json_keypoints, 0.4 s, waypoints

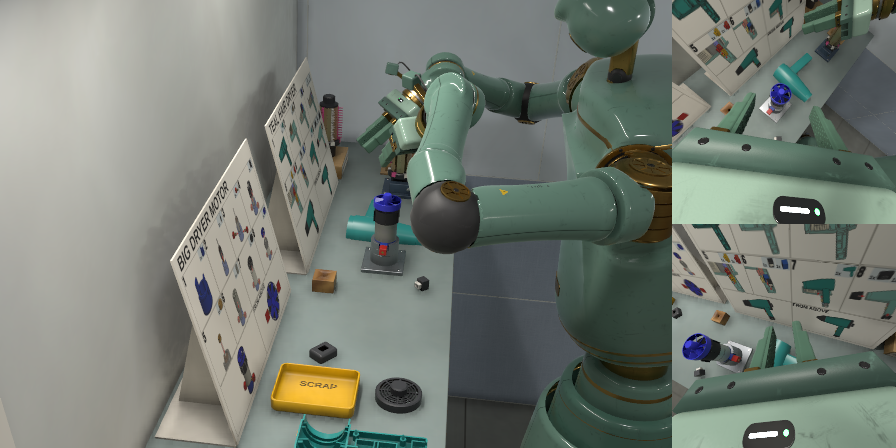R 540 -245 178, 69 38 -61, 48 -88 0, 24. L 447 -14 253, 35 -61 -71, -87 -50 1, 76. Base. Camera 384 1412 851, 11 -88 -46, -99 -14 3
{"right": {"points": [457.1, -290.3, 251.6, 529.8, -225.5, 178.1, 551.0, -264.3, 178.2]}, "left": {"points": [405.2, 59.5, 338.3, 405.1, -37.6, 253.1, 488.3, 10.1, 252.6]}, "base": [0.0, 0.0, 0.000]}

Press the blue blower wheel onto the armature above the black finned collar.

{"done": true}
